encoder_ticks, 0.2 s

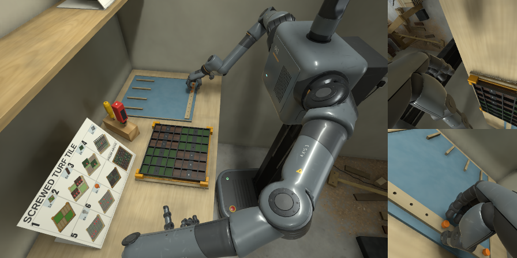R joints -30 77 -23 109 -8 -22 88, 401 -449 913, 7 -2 -100, 98 -17 7, 24, tips 17 26 124, 25 67 125, 6 67 125, -13 40 67. L joints 53 66 -70 55 136 -106 114, 487 367 1037, -3 -97 -24, 76 -18 63, 94, tips 17 8 123, 29 -101 125, 6 -103 125, -13 -40 67. Torso joints 827. Base. Camera 448 561 1726, -3 -63 -77, -100 5 0
1709,2928,1786,3283,1958,1792,3046,24,17,26,124,25,67,125,6,67,125,-13,40,67,2646,2800,1254,2673,3596,847,3345,94,17,8,123,29,-101,125,6,-103,125,-13,-40,67,827,0,0,2048

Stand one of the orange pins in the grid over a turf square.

1707,2928,1787,3285,1958,1791,3046,24,17,27,124,25,67,125,6,67,125,-13,40,67,2646,2800,1254,2674,3596,847,3346,94,17,8,123,29,-101,125,6,-103,125,-13,-41,67,827,0,0,2048
